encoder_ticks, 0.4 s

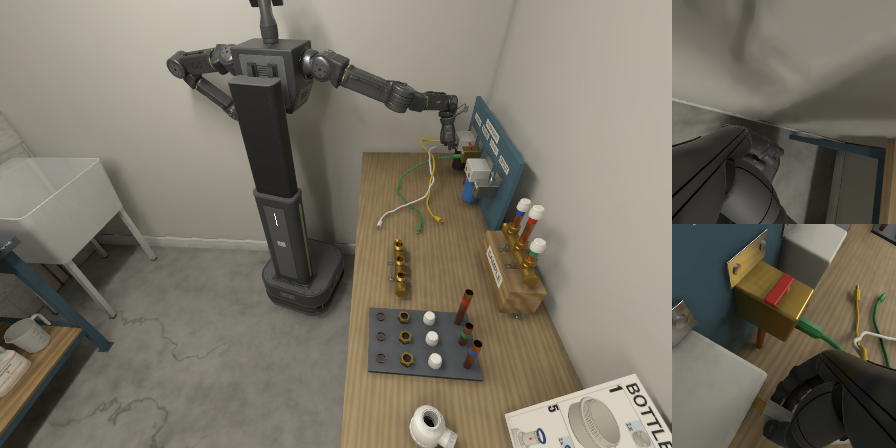R joints 0 71 -7 57 63 -73 148, 331 -716 1002, 51 -12 -85, -86 -20 -48, 12, tips 13 26 104, 20 51 104, 6 51 104, -8 36 47, -18 35 43. L joints -51 89 -27 138 163 10 -1, 163 167 1020, -7 -96 -28, -46 -22 86, 81, tips 13 10 103, 18 -89 104, 3 -90 105, -11 -90 102, -24 -88 86. Torso joints 928. Base. Camera -1110 -741 1723, 68 31 -66, 37 -93 -5
2043,2855,1969,2694,2762,1214,3732,12,13,26,104,20,51,104,6,51,104,-8,36,47,-18,35,43,1467,3058,1742,3624,3903,2163,2031,81,13,10,103,18,-89,104,3,-90,105,-11,-90,102,-24,-88,86,928,0,0,2048

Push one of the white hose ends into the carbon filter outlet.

2073,2846,1958,2668,2751,1212,3714,0,19,57,88,17,37,98,4,36,96,-8,35,48,-18,35,43,1474,3055,1737,3625,3926,2166,2008,81,13,10,103,18,-89,104,3,-90,105,-11,-90,102,-24,-88,86,928,0,0,2048
